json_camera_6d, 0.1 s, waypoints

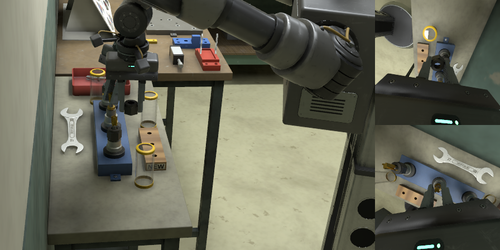R -190 -69 1479, -30 93 23, -73 -38 57, 18. L -126 -43 1331, -7 87 48, -99 -2 -11, 29. Base. Camera 786, 7 -87 -48
{"right": {"position": [-0.190, -0.069, 1.479], "rotation": [-0.617, -0.007, -0.787, -0.727, -0.378, 0.573], "gripper": 0.018}, "left": {"position": [-0.126, -0.043, 1.331], "rotation": [0.085, 0.485, -0.870, -0.994, -0.019, -0.107], "gripper": 0.029}, "base": [0.000, 0.000, 0.000]}

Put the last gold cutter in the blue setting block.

{"right": {"position": [-0.190, -0.068, 1.478], "rotation": [-0.624, -0.012, -0.781, -0.722, -0.373, 0.583], "gripper": 0.036}, "left": {"position": [-0.126, -0.043, 1.331], "rotation": [0.085, 0.485, -0.870, -0.994, -0.019, -0.107], "gripper": 0.000}, "base": [0.001, 0.000, 0.000]}
